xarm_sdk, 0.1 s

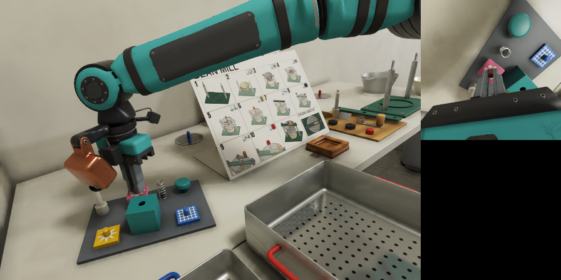R 887 -109 56, -1 0 -100, -87 49 0, 11. Camera 712 349 343, 0 -92 -40, -99 5 -11
arm.set_servo_cartesian([887.5, -109.1, 56.4, 179.7, -0.2, -119.5])
arm.set_gripper_position(89)

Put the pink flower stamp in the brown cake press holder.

arm.set_servo_cartesian([881.8, -110.6, 91.9, 179.7, -0.2, -119.3])
arm.set_gripper_position(0)
